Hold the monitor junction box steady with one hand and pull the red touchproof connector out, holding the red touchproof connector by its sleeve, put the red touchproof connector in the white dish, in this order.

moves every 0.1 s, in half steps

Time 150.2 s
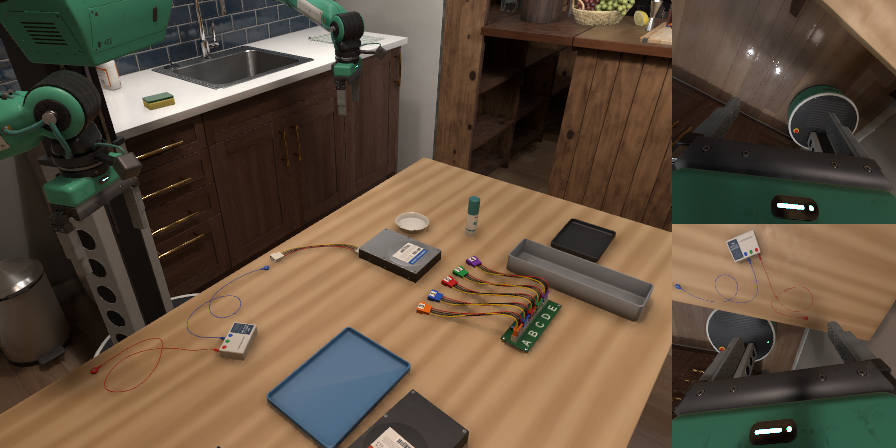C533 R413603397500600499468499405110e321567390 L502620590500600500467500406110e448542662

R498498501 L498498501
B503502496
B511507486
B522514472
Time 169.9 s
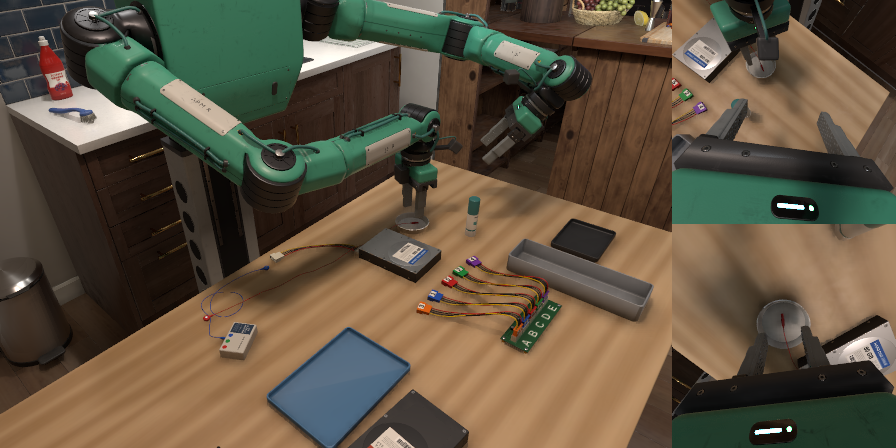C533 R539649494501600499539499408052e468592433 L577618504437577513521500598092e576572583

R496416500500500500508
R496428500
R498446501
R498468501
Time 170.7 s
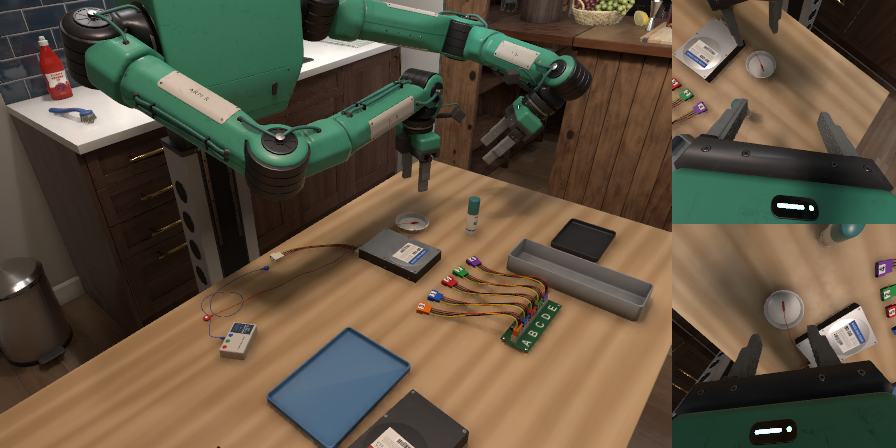C533 R539633494500600499539499408060e470585431 L578618504437577513521500598092e576572583

hold
hold
hold
hold
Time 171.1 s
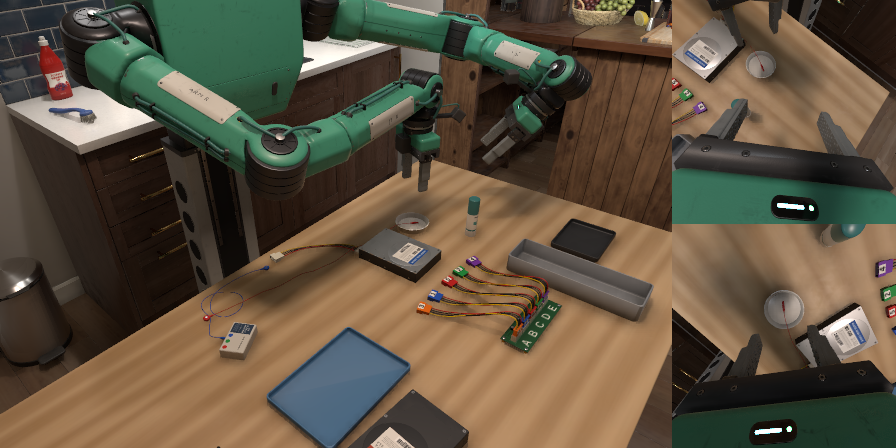C533 R539633494500600499539499408060e470585431 L578618504437577513521500598092e576572583

hold
hold
hold
hold
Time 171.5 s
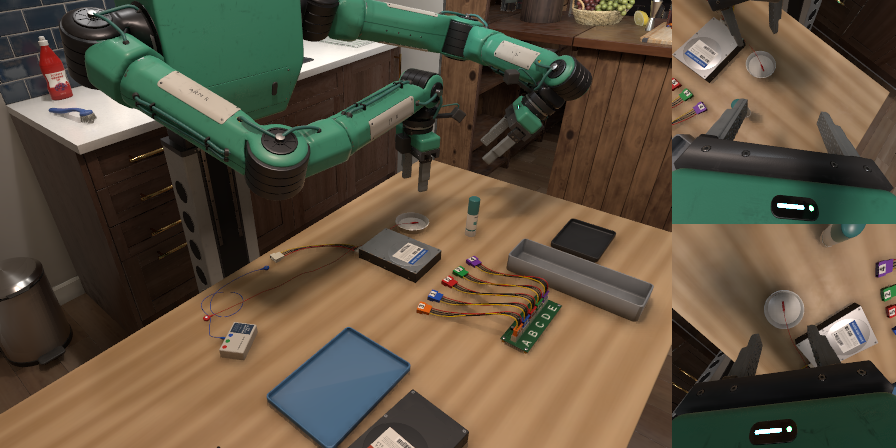C533 R539633494500600499539499408060e470585431 L578618504437577513521500598092e576572583

hold
hold
hold
hold
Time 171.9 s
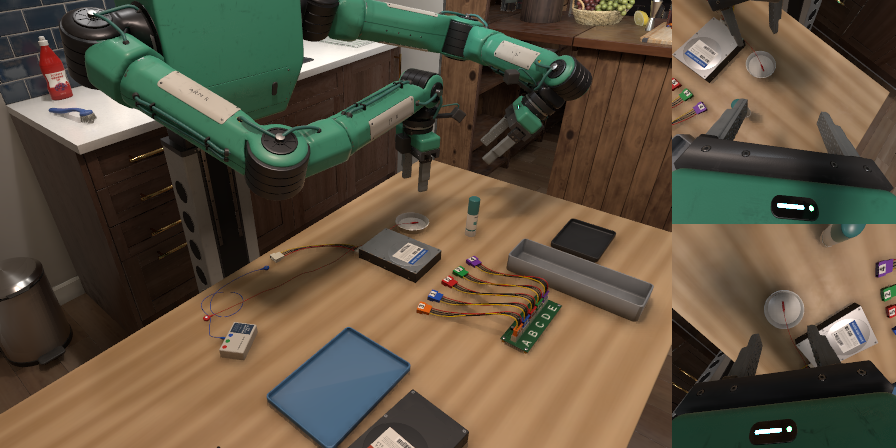C533 R539633494500600499539499408060e470585431 L578618504437577513521500598092e576572583

hold
hold
hold
hold
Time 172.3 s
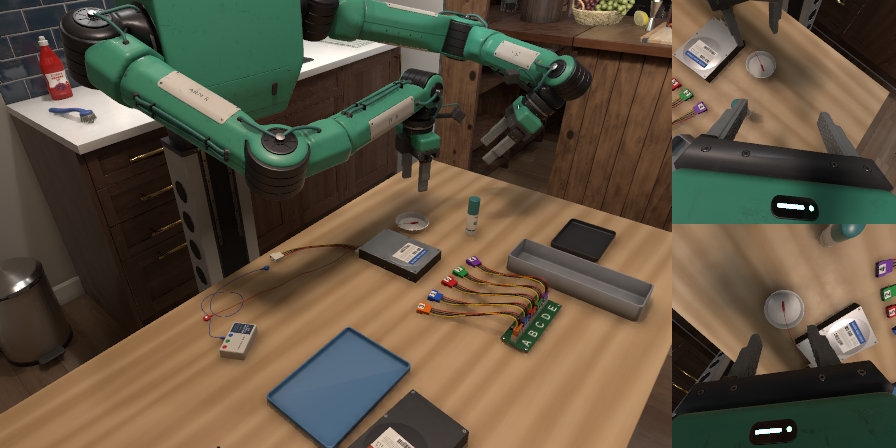C533 R539633494500600499539499408060e470585431 L578618504437577513521500598092e576572583

hold
hold
hold
hold
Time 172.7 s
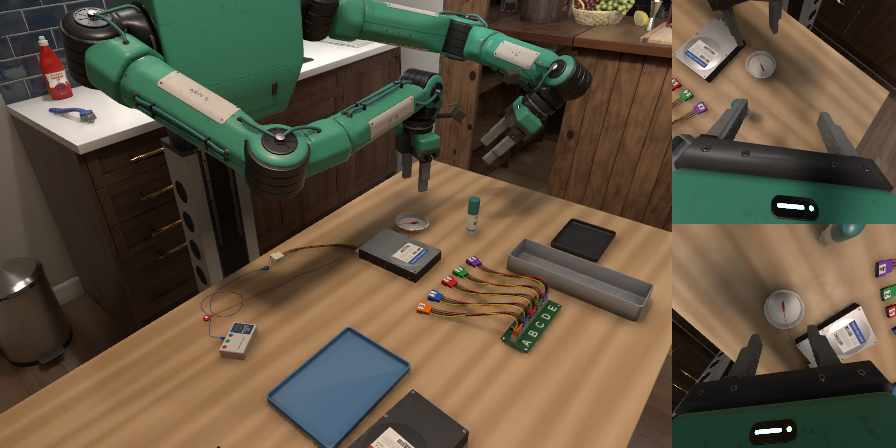C533 R539633494500600499539499408060e470585431 L578618504437577513521500598092e576572583

hold
hold
hold
hold
